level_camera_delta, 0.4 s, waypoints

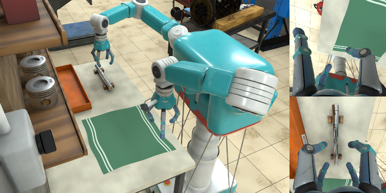R -212 695 1224, 0 100 1, 94 0 -34, 71, tips 0 -42 123, 42 0 123, 0 42 123, -42 0 123. L 70 639 704, 0 100 1, -100 0 6, 54, tips 0 35 123, 93 0 111, 0 -32 123, -94 0 111. Base. Camera 814, 1 60 80, 100 -1 0

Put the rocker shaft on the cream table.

R496525498500500500501i500500500m500500500r500500500 L555556450500446499505t500501500i503500497m500496501r498500497 B500500500
